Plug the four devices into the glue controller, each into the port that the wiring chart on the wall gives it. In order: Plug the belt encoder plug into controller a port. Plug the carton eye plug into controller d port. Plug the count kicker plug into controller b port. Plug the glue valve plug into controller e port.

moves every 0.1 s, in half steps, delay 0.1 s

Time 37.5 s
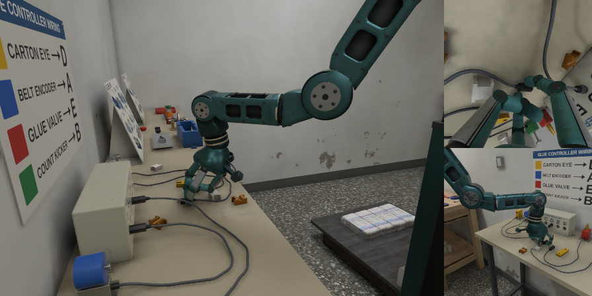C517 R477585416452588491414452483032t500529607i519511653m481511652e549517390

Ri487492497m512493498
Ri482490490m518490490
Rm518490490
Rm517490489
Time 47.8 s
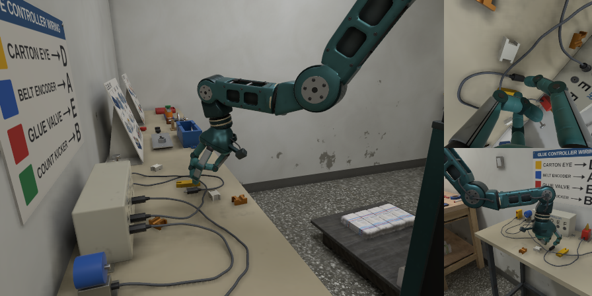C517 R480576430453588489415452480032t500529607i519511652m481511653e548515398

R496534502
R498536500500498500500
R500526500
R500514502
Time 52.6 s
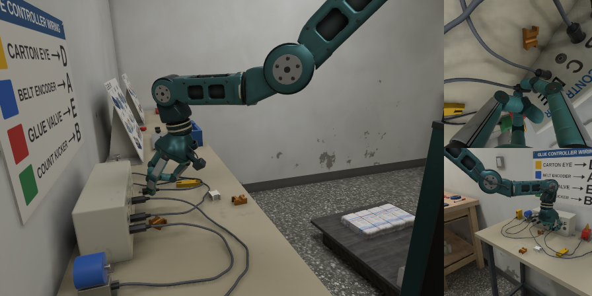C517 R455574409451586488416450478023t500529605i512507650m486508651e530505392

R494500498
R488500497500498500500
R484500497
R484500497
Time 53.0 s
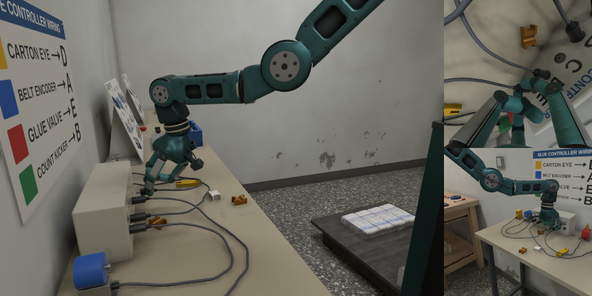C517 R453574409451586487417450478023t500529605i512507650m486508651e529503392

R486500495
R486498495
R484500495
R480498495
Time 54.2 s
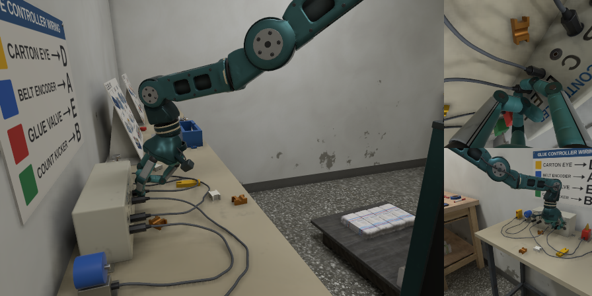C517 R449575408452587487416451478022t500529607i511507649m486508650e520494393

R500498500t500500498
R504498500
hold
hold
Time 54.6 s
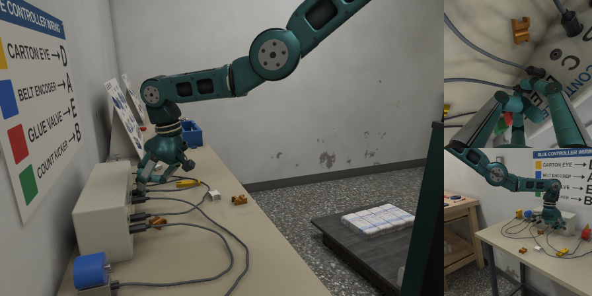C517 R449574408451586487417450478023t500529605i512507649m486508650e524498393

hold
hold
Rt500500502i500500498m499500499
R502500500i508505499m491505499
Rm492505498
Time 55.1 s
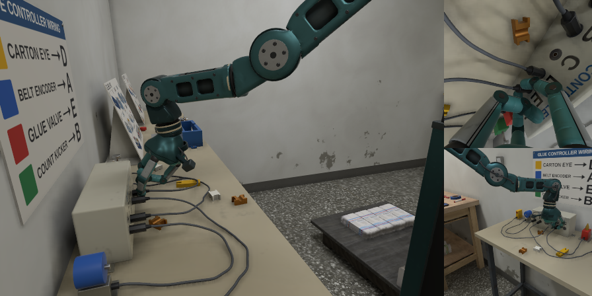C517 R449574408451586487416450478023t500529605i512507650m486508651e524498393

Ri508505498m492505498
Rt500500498i506503501m498501501
Ri501501503m502499503
Ri498499503m504497503
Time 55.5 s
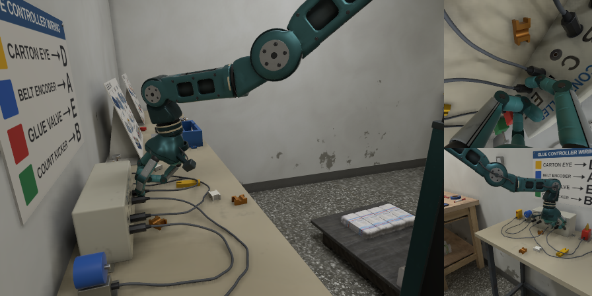C517 R450574408451586487417450478036t500529606i521512648m477513649e524499393

Ri497498503
Rm502499501
Rt500500501
Rt500500502
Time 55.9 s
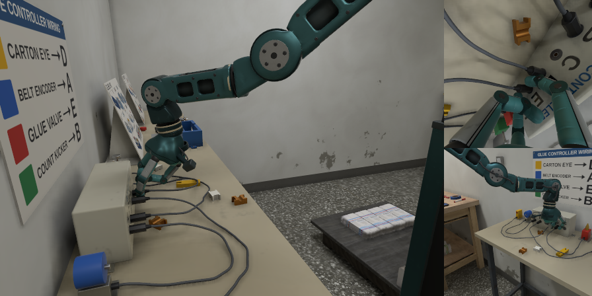C517 R450574408451586487417450478032t500529605i519511652m481511652e524499393

hold
R500498500
R504486500
R508470502
R516458505
R524452505
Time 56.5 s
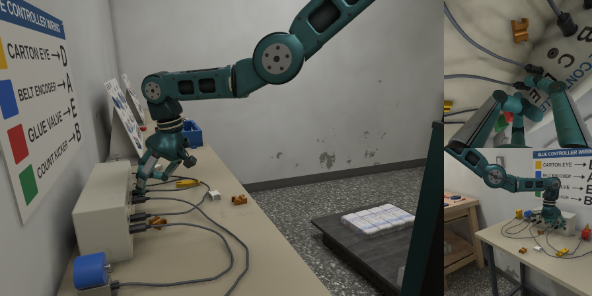C517 R450571408451586487417450478032t500530607i519511652m481511652e526501392

R542448510498500506500
R557446513495500516500
R571450516493500524500
R577454518493500528500
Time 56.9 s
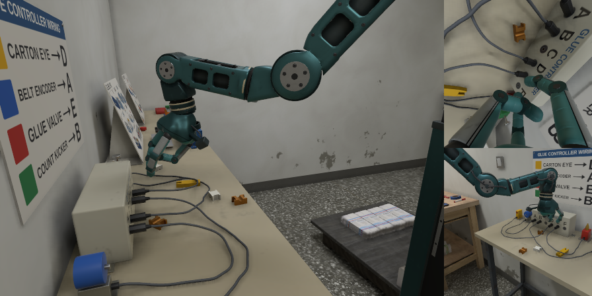C517 R458560410447584486419445479032t500529607i519511652m481511652e536510392

R579460520492500530500
R577464520492500530500
R565472515495500524500
R549480513495500518500
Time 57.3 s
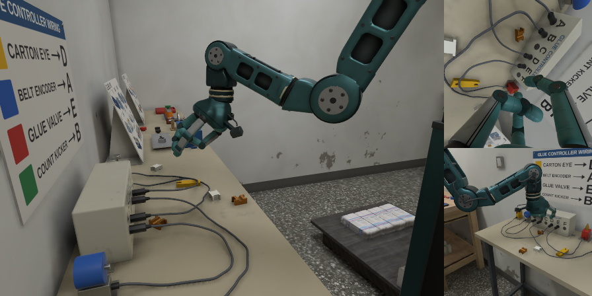C517 R474551414431570482432429482032t500530607i519511652m481511652e556520391

R528490507
R510496503
hold
hold
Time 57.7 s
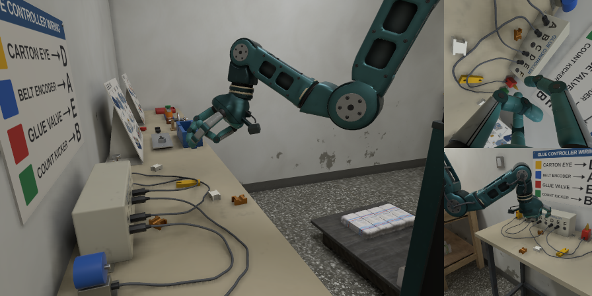C517 R481548416426564481438423484032t500529607i519511652m481511652e563522389

hold
hold
hold
hold
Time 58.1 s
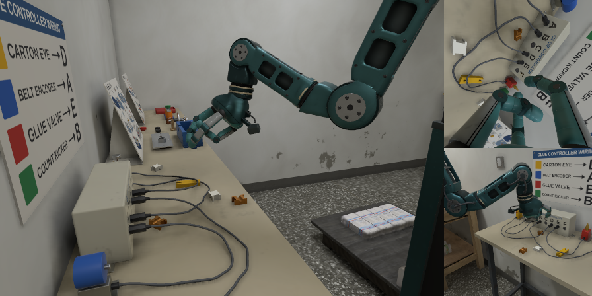C517 R481548416426564481438423484032t500529607i519511652m481511652e563522389

hold
hold
hold
hold
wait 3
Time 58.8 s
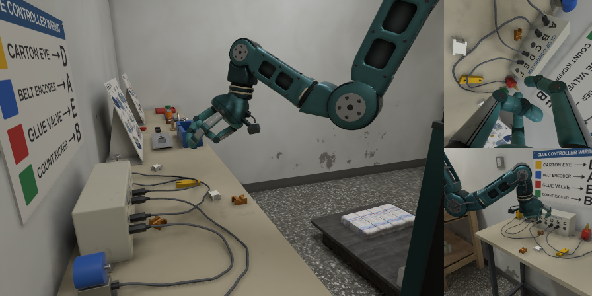C517 R481548416426564481438423484032t500529607i519511652m481511652e563522389

hold
hold
hold
hold
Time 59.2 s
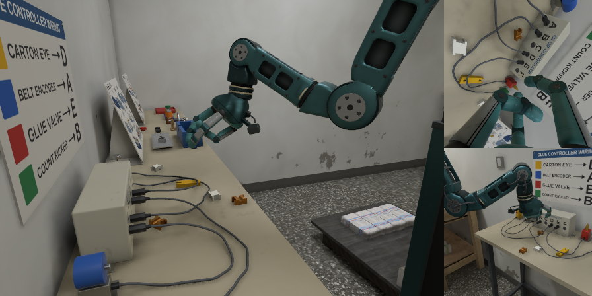C517 R481548416426564481438423484032t500529607i519511652m481511652e563522389

done
